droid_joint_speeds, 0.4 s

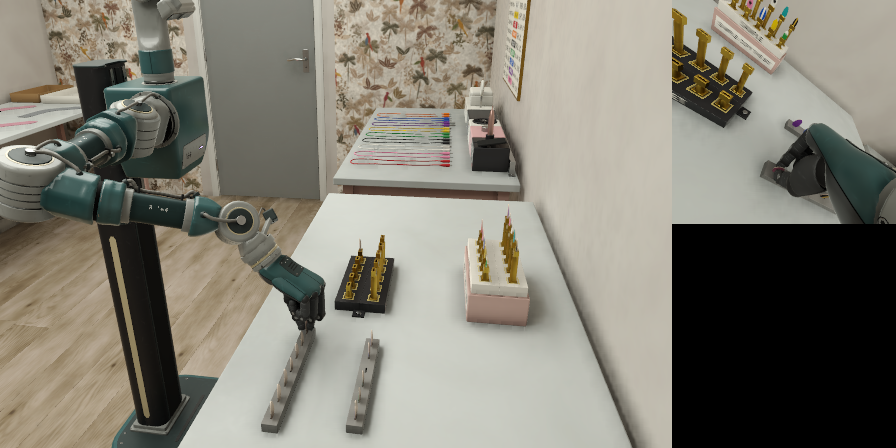R joints 68 91 -86 114 54 -41 46, 476 -397 35, 4 0 -100, 99 -9 4, 0, tips 15 38 125, 16 52 126, 6 44 71, -10 40 63, -21 39 57. Torso joints 668. Base. Camera 685 -1215 579, -17 91 -39, 98 17 -2

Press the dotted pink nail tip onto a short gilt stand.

[0.14, -0.30, 0.13, 0.26, -0.16, -0.55, 0.39, 1.00, 0.000, 0.000, 0.000, 0.000, 0.000, 0.000, 0.000, 0.000, 0.000, 0.000, 0.000, 0.000, 0.000, 0.000, 0.000, 0.000, 0.000, 0.000, 0.000]
